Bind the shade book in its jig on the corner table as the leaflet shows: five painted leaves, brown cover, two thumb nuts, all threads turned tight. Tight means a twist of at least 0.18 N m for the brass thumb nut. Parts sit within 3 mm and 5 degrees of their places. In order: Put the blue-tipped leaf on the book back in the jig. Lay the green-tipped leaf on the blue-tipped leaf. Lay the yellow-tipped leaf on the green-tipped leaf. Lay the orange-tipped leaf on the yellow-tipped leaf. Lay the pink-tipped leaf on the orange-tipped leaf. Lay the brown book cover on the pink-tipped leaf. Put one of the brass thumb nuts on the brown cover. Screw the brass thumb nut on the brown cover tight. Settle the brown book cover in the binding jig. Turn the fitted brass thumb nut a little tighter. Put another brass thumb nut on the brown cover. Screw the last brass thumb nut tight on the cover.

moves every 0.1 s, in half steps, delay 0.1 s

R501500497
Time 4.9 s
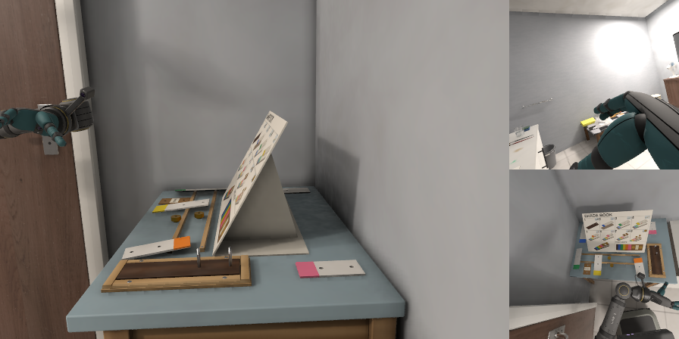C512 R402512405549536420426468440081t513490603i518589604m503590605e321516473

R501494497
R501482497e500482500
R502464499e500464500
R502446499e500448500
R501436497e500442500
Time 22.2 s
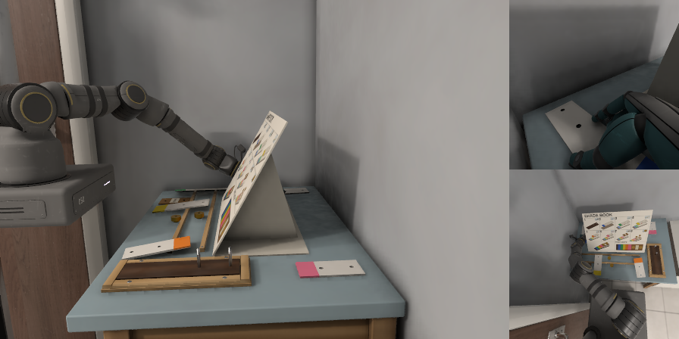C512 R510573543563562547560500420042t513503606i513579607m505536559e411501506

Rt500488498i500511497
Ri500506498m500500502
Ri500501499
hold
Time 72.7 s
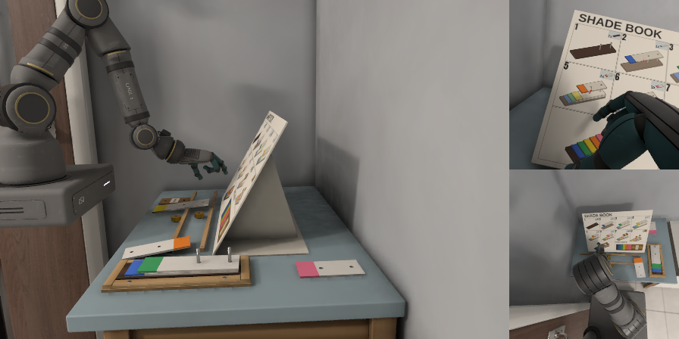C512 R465552506532578554594480472044t513501605i513577605m505536563e399449481

R478502504514550508500
R475502501514550508500
R471502498514550508500
R471502496513552506500
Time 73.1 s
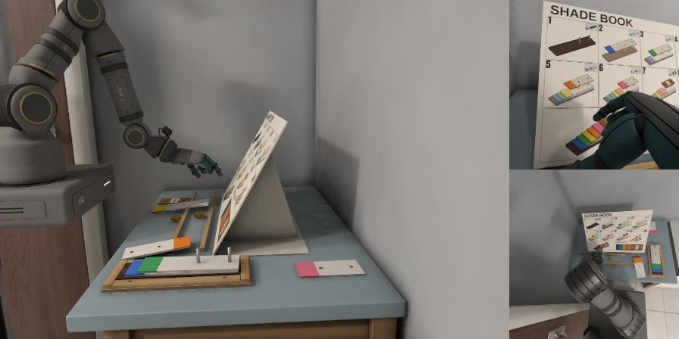C512 R462553507544575549583488445044t513501605i513577605m505536563e394449485

R471502496511552507500
R468504495510552505500
R466506494508550505500e483508522
R463510493508552503500
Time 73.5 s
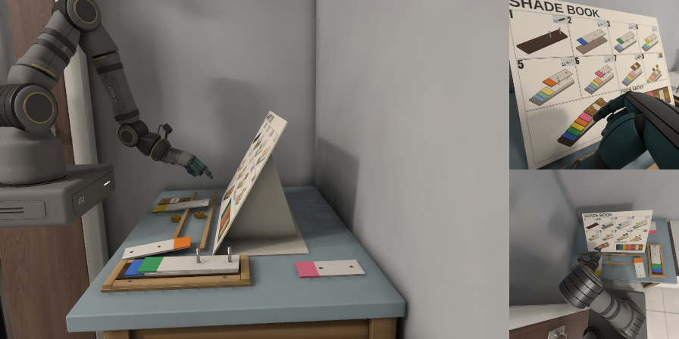C512 R457553506555573540563495423044t513501605i513577605m505536563e391450488

R461510493506552504500
R460512491506552504500
R460512490504552505500
R460514490501550504500
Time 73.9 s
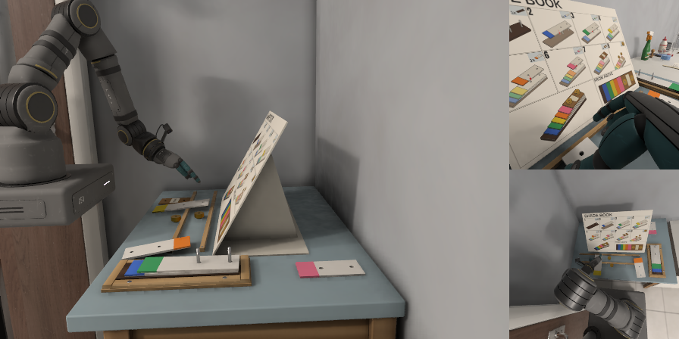C512 R450555505563573525538499407044t513501605i513577605m505536563e390452491

R460512491501548504500
R467512493501542502500
R474508493501534502500
R485506495
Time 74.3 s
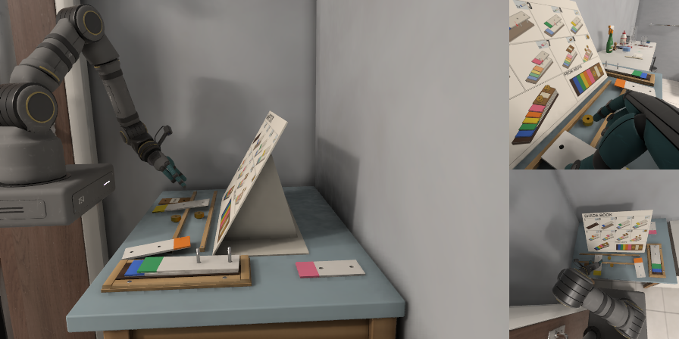C512 R444557503567574508512500401044t513501605i513577605m505536563e391455494

R494502496501510502500
hold
hold
hold
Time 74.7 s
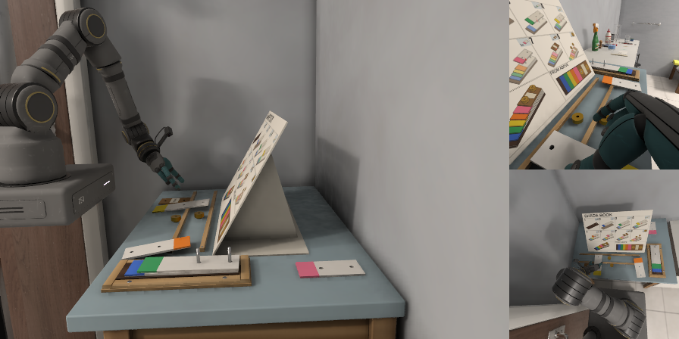C512 R442558503566575504505501400044t513501605i513577605m505536563e391455495

hold
hold
hold
R500498496
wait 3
R502500499
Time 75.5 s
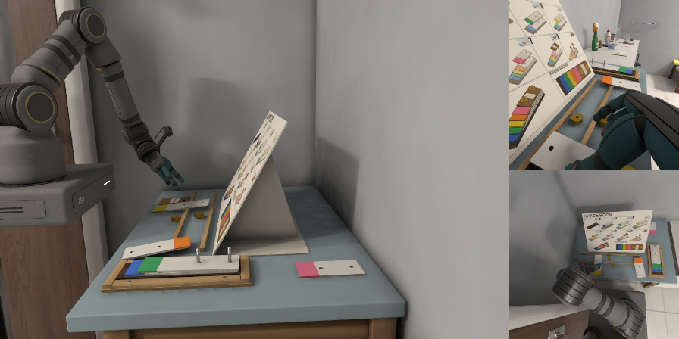C512 R442557502566575504505501400044t513501605i513577605m505536563e391455494

R502504499
R502520499
R503540501498502501500
R501562504
R501572504
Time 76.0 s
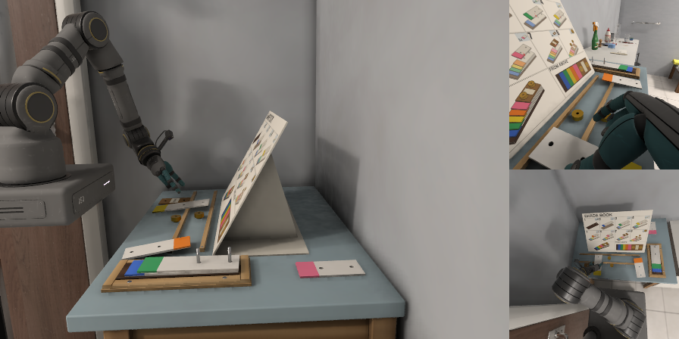C512 R443563503566575503504500400044t513501605i513577605m505536563e393459498

R501566502
R500552500501500502500
R501530497
R501514497
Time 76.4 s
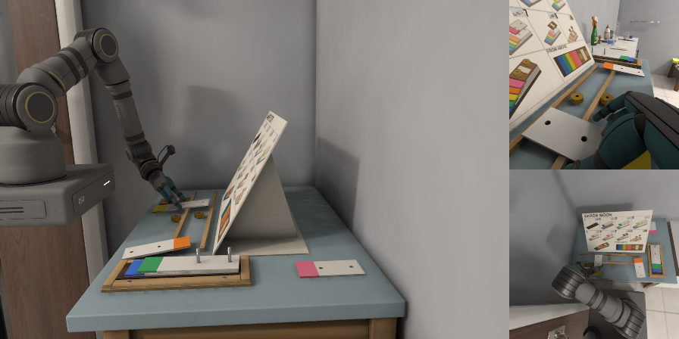C512 R443573503566575502504500400044t513501605i513577605m505536563e395467503

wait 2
Rt500502500i500497500
Rt500504500i500495500
Ri500495500
Rt500504500i500495500
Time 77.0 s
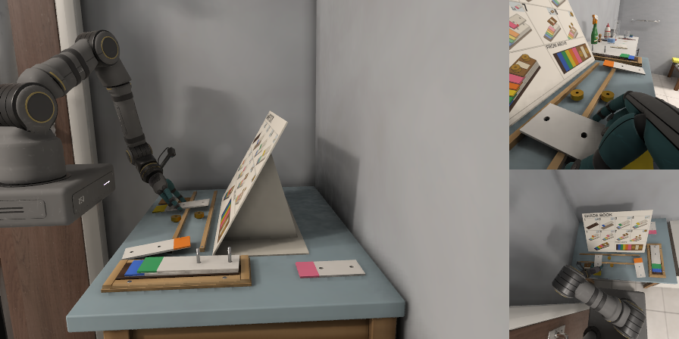C512 R443573503566575503504500400039t513504605i513573605m505536563e395467503

Rt500504500i500495500
Ri500495500
hold
Rt501511500i501488499m500500498
Rt501520498i502480497m500500497
Rt501523498i502479497
R499496498t501524497i502478496m500500497
R499480498i502477496m500500497
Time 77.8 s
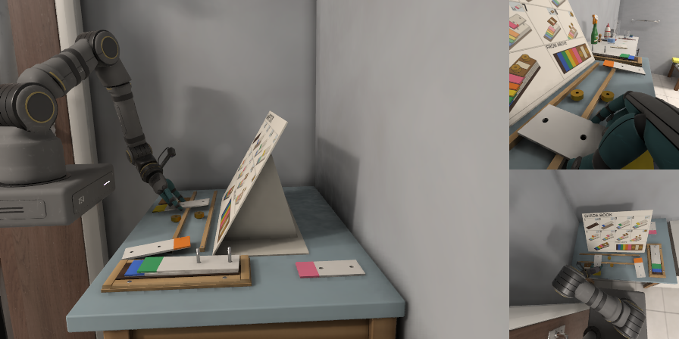C512 R443573503566575503504500400034t513506605i513569605m505537560e395467503

R499462498e485472484
R502444499m500500497
R502434499
R502434499
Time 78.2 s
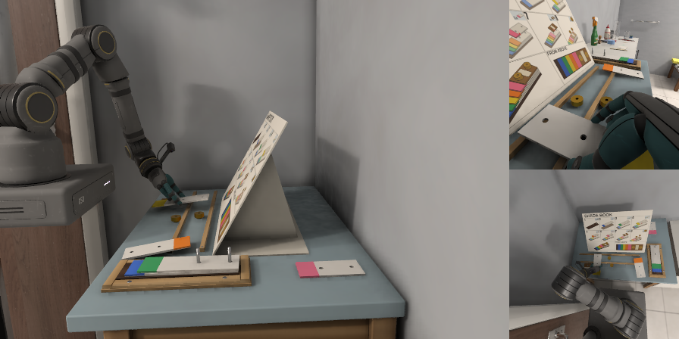C512 R443567503566575503504500400034t513507605i513569605m505537557e393461499

R501442497m500500498
R501462497
hold
Rm500501498
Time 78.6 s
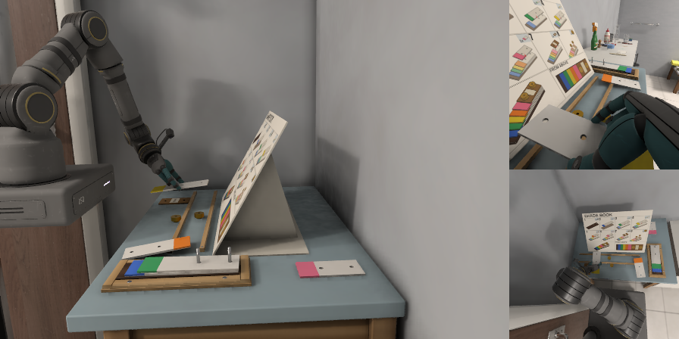C512 R443558503566575503504500400034t513507605i513569605m505537555e392456495

hold
hold
B500497500
B500486500
B499471500
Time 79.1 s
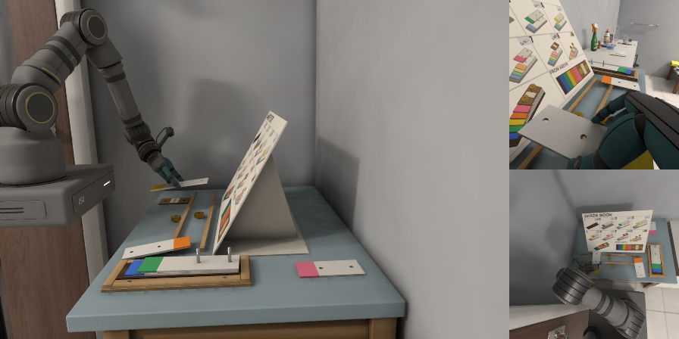C512 R443558503566575502504500400034t513507605i513569605m505538553e392456493

B498456501
B498446501
B498438501
B498435501
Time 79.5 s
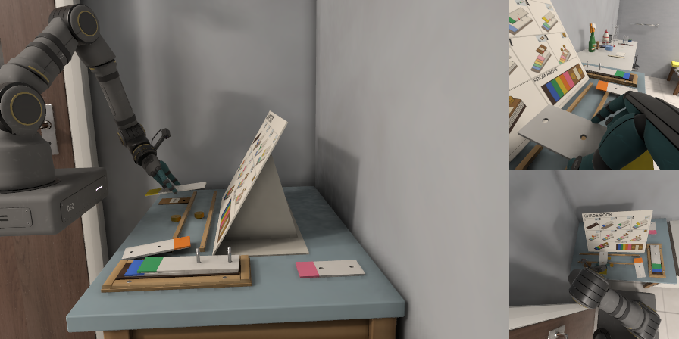C512 R443558485566575503504500400034t513507605i513569605m505538553e392456473

B498437501
B499443501
B499453501
B499467501
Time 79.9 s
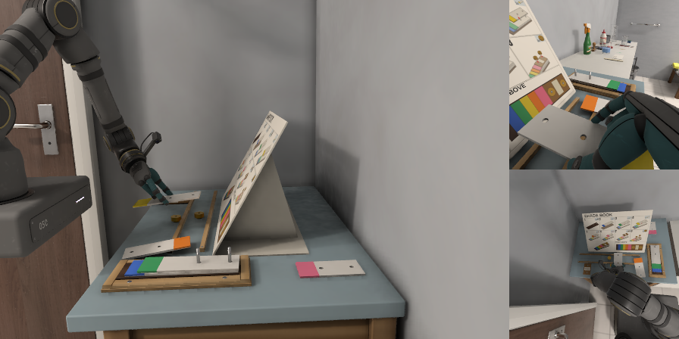C512 R443558461566575503504500400034t513507605i513569605m505538553e392456450

B499483500
hold
hold
hold
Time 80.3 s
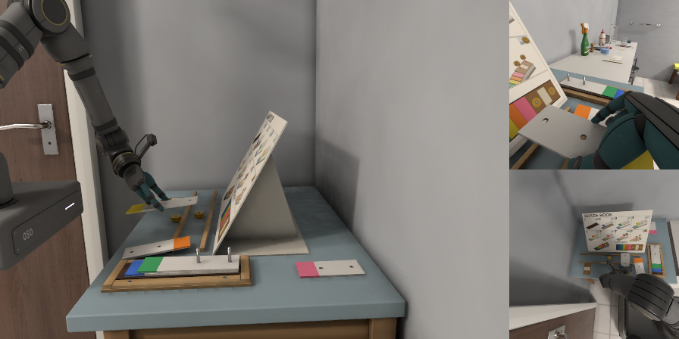C512 R443558455566575503505500400034t513507605i513569605m505538553e392456446

hold
R509496477501500502500t503523497
R519494454500500504500
R533490423500500506500
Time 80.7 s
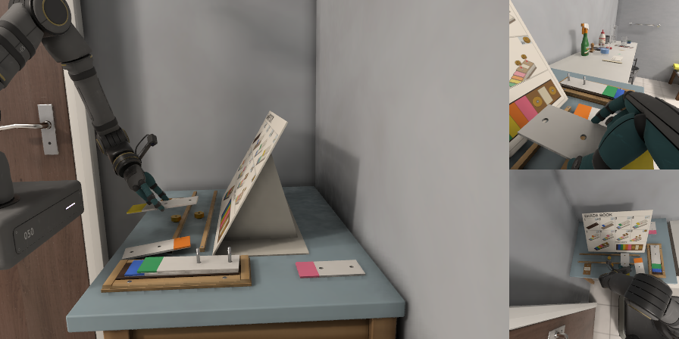C512 R443558454566575503505500400034t513507605i513569605m505538553e392455445

R542490403499500509500
R546488390500500511500
R548488383500502511500t500523497
R546492380501502508500
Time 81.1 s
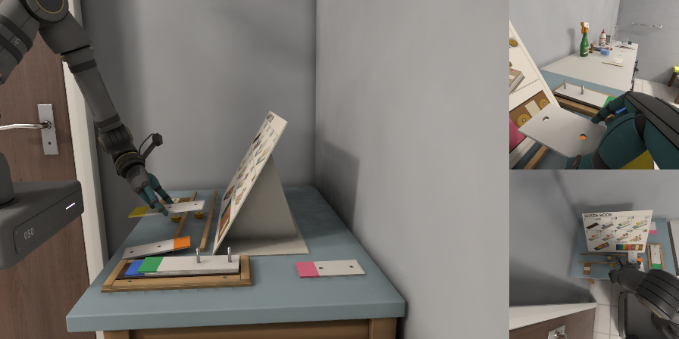C512 R450556438562579503505500400034t514507605i513569605m505538553e395450437

R546496378500502506500
R543502377500500504500
R541506377500500504500
R537508379
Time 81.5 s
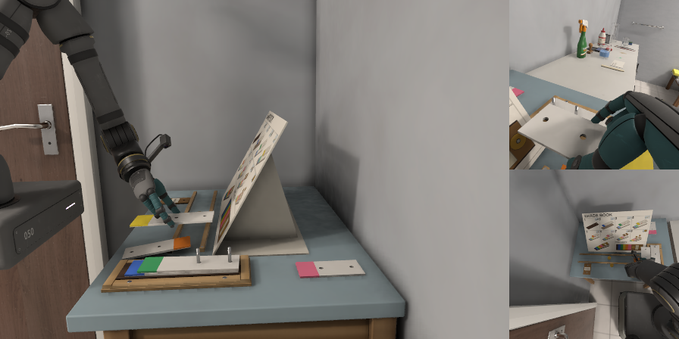C512 R457556418558581503504500400034t513507605i513569605m505538553e398448430

R534512387e528508485
R528512404e527510492
R521508426e522510496
R513504455
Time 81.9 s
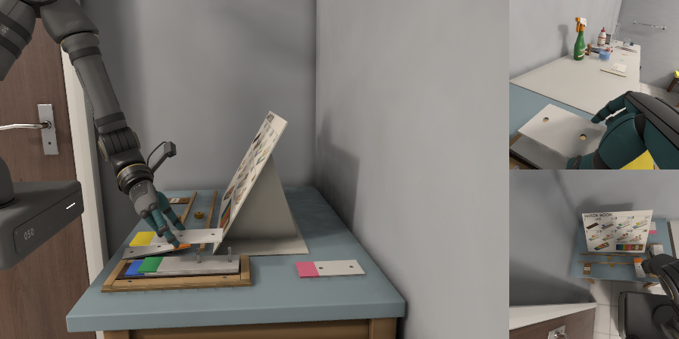C512 R463558400558582503504501400034t513507605i513569605m505538553e403449428

hold
hold
R499500498
hold
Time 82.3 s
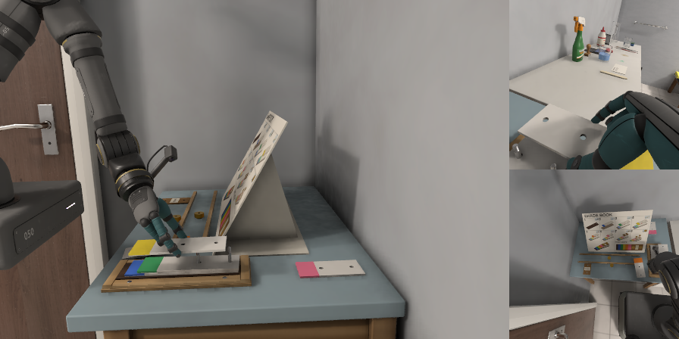C512 R464558395558582502504500400034t513507605i513569605m505538553e404449427

hold
R511502517501500502500
R519504533
R527506548501498502500
R526508546
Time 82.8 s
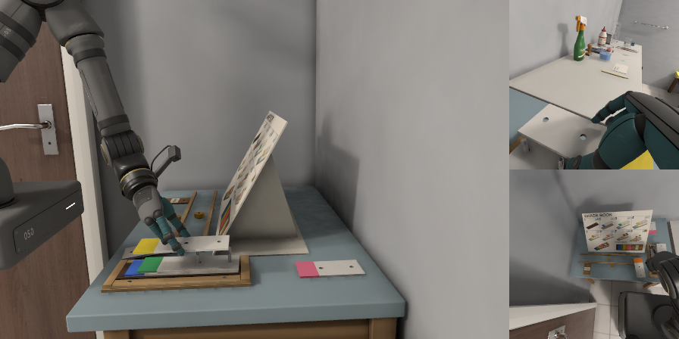C512 R466559400557582503504500400034t513507605i513569605m505538553e405450429

R518512532502496499500
R510514515502498499500
R503516503
R502514499
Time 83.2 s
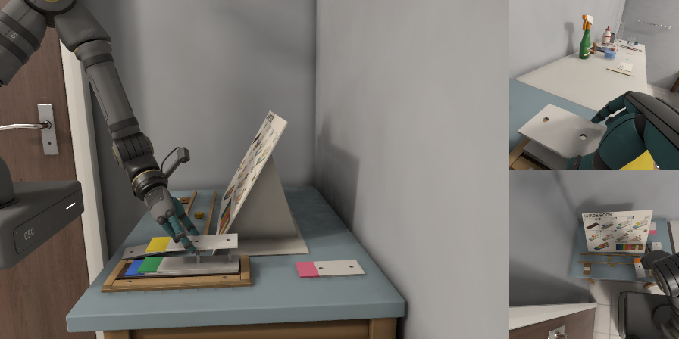C512 R468561404557582504505501400034t513507605i513569605m505538553e406453431

R502514499
R502514499
R499514498
R499512498
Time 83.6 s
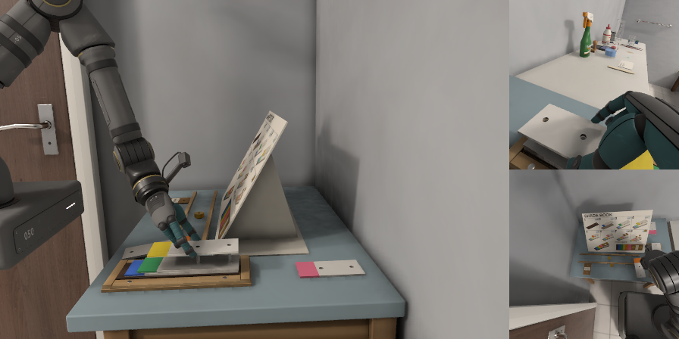C512 R469563404557582504505501400034t513507605i513569605m505538553e408455433

R499508498
hold
hold
hold
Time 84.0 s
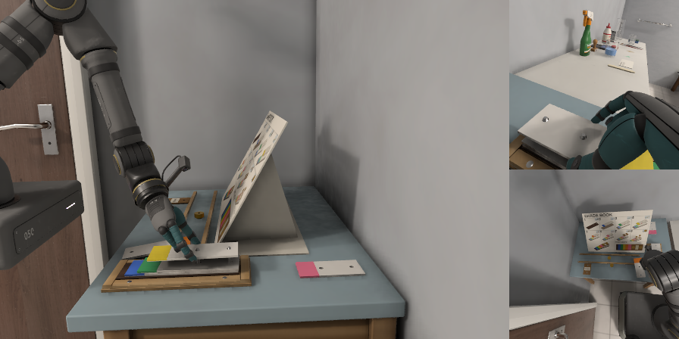C512 R468565404557582504505501400034t513507605i513569605m505538553e408455433

R501510497
R501520497
R500528500
R500526500
R500518500
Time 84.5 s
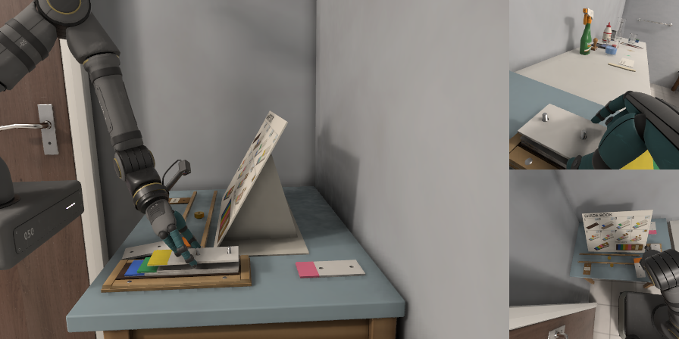C512 R469568404557582504505501400034t513507605i513569605m505538553e411458435

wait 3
Rt499518498i501483498
Rt500506500i501494500
Rt500499500i500501500
Rt500499500i500501500
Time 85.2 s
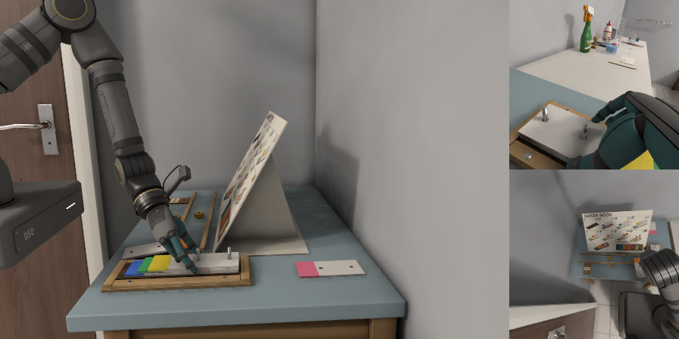C512 R468569404557582504505501400037t513505605i513571605m505538553e411459436

Rt500498500i500502500
Rt500498500i500502500
Rt500495500i500507500m500500501
Ri500506500m500499505
Rt500498500m500500505
Ri500501500m500500505
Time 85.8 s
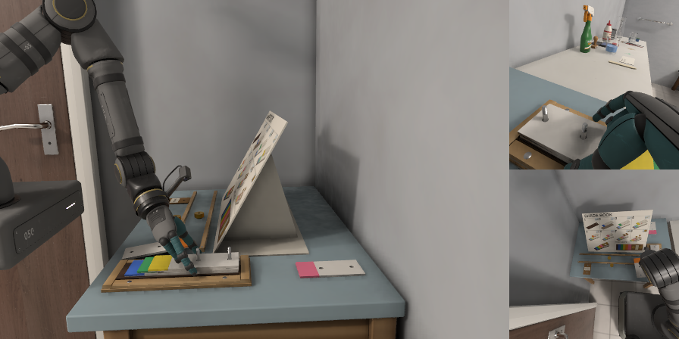C512 R468569404557582504505501400045t513500605i513578605m505537557e411459436

R499496498m500500505
R499478498
R499456503m500499503
R485440523498496507500t499500500
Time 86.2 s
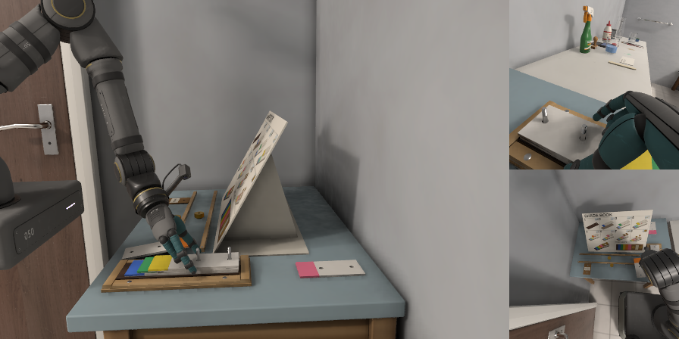C512 R468567404557582504505501400044t513501605i513578605m505537561e410457434

R467438549498492511500m500500501
R445450574496488519500
R428468592496486519500
R416488594496486517500
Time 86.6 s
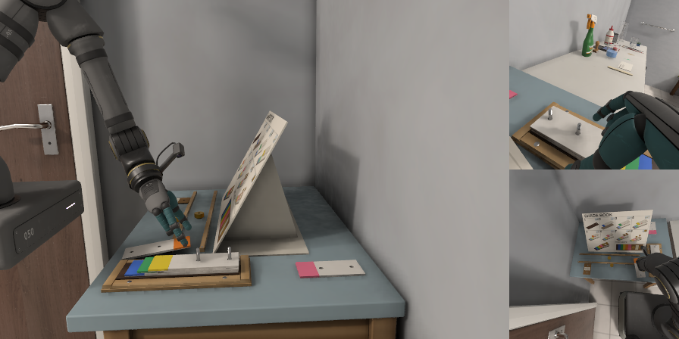C512 R461558414550586506511500401044t513501605i513578605m505537562e400448429

R412502589497486514500
R421508573497488510500
R438508556498490507500
R461506532
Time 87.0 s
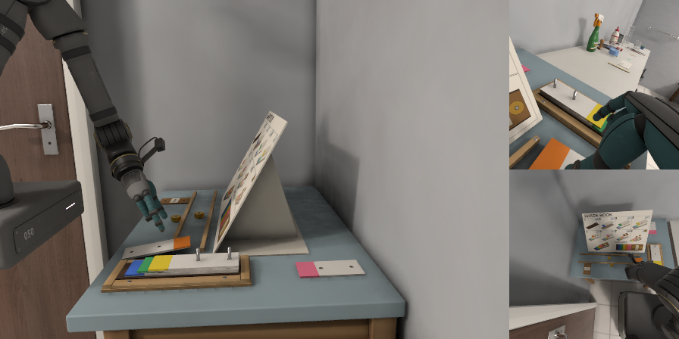C512 R447558428545589507518499402044t513501605i513578605m505537562e394446431

R482504515
hold
hold
hold
R500518500
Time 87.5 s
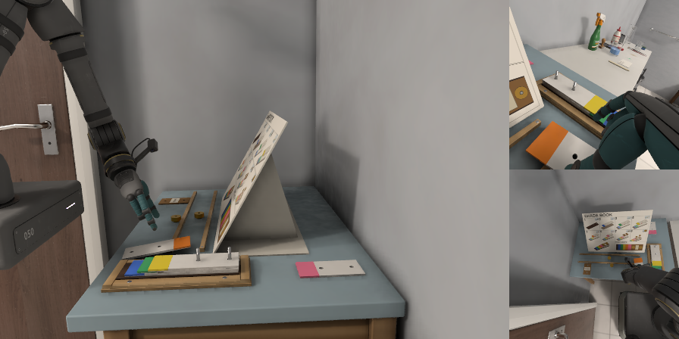C512 R444559430544590508519499402044t513501605i513578605m505537562e394446431

R500538500
R500558500499498498500e523542555
R499566498e523550560
R499560498
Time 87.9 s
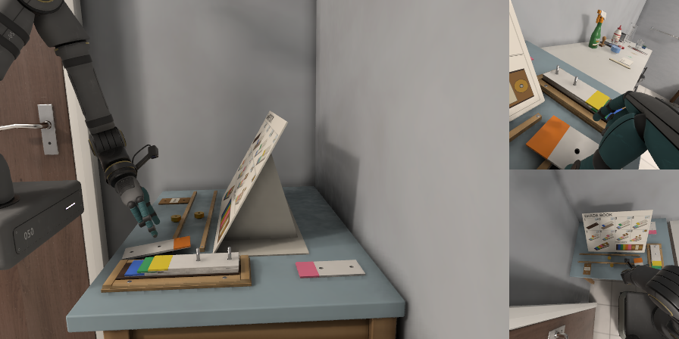C512 R444565430544589508520499402044t513501605i513578605m505537562e397452438

R499548498500500500500
R501528497
hold
hold
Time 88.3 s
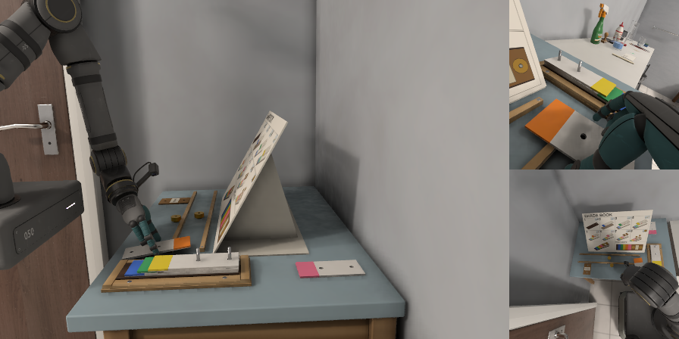C512 R444573430544589508520498402044t513501605i513578605m505537562e399457443

hold
Rt500502500i500497500
Rt500504500i500495500
hold
Rt500504500i499495500
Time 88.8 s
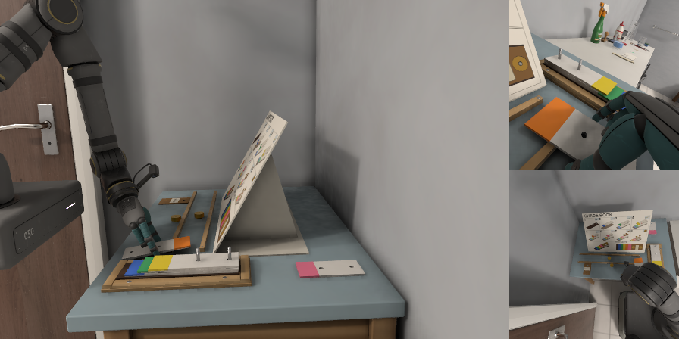C512 R444573430544589508520499402039t513503605i513574605m505537562e399457443

Rt500503500i499495500
Rt500503500i500495500
Rt500502500i500497500
Rt500511500i501489500m500500498
Rt501519499i502481498m500500497
Rt501522498i502479497
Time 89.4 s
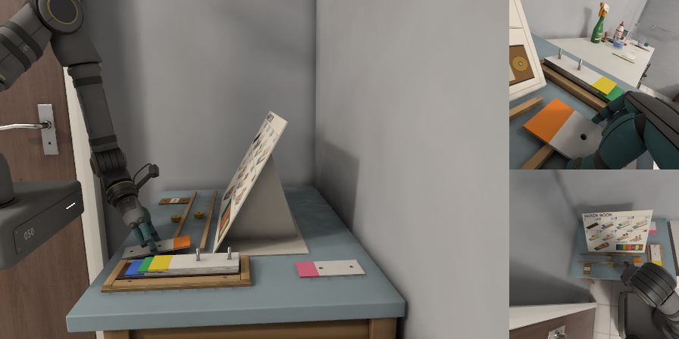C512 R444573430544589508520499402035t512506605i513569606m505537561e399457443

R502496499t502523497i502478496m500500497
R504474499t502523497m500500497
R508450493501498502500
R531430475500494504500m500500497
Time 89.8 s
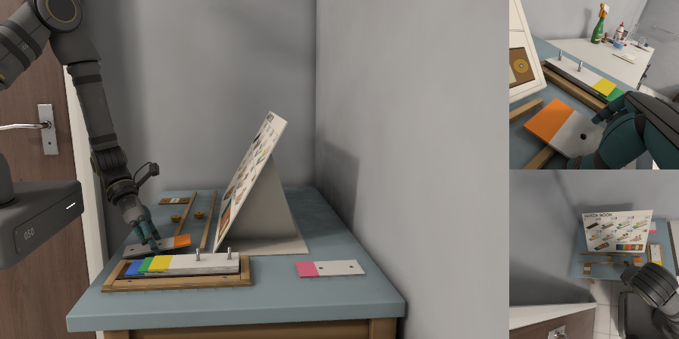C512 R445570430544589508520499402034t513507605i513569606m505537557e398454441

R559422452501488508500
R584428429500480511500
R593440413500472511500m500500498
R589456406498462507500
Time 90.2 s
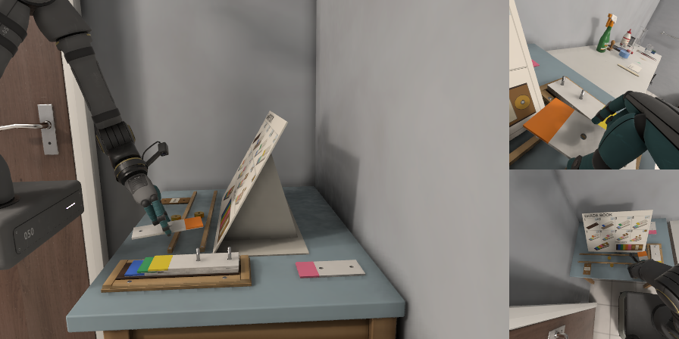C512 R456558421538592512530500404034t513507605i513569606m505537555e397445427

R580470406498456505500
R564482416499452503500m500501498
R550488430500450500500
R535494446500450500500
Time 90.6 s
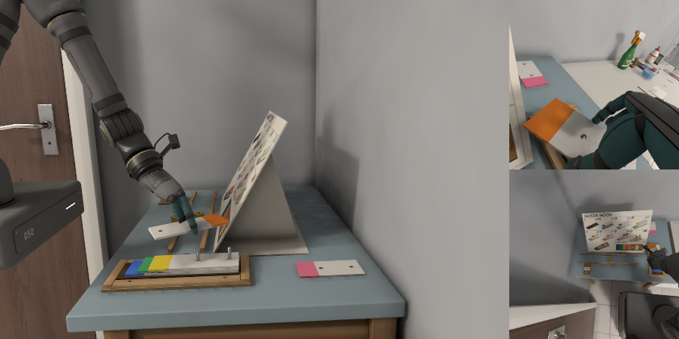C512 R468554407532593520554500416034t513507605i513569606m505538553e398443418

R523496459502450499500
R515500471502450499500
R511500479504450499500
R509500484504450499500
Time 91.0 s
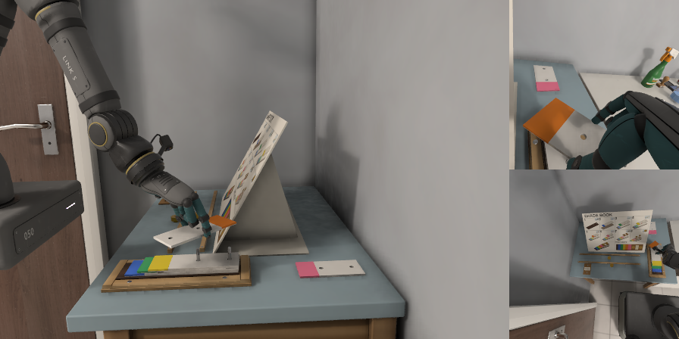C512 R471554401525592529575500434034t513507605i513569606m505538552e401443408

R508498486504450499500
R506498487504448499500
R507500489504448499500
R505500492502448499500
